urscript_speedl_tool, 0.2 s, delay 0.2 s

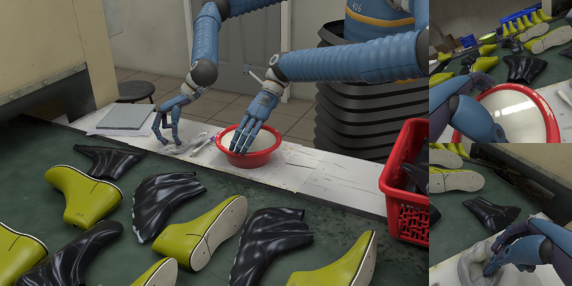R -182 668 1234, -8 95 -30, -99 -5 12, 28, tips 15 20 144, 23 63 142, 6 63 142, -9 32 70. L 37 624 1138, -39 91 9, 33 5 94, 116, tips 15 50 122, 23 -135 125, 6 -135 125, -10 -136 120. Camera 1452, -3 49 87, 100 7 0

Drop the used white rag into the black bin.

speedl(in_tool([-0.085, 0.049, 0.002, 0.20, -0.31, 0.20]), a=5) # right
rq_move(195) # right
set_thumb([0.000, 0.000, 0.000]) # right
set_index([0.000, 0.000, 0.000]) # right
set_middle([0.000, 0.000, 0.000]) # right
set_ring([0.000, 0.000, 0.000]) # right
speedl(in_tool([0.000, 0.000, 0.000, 0.00, 0.00, 0.00]), a=5) # left
rq_move(0) # left
set_thumb([0.000, 0.000, 0.000]) # left
set_index([0.000, 0.000, 0.000]) # left
set_middle([0.000, 0.000, 0.000]) # left
set_ring([0.001, -0.004, -0.007]) # left
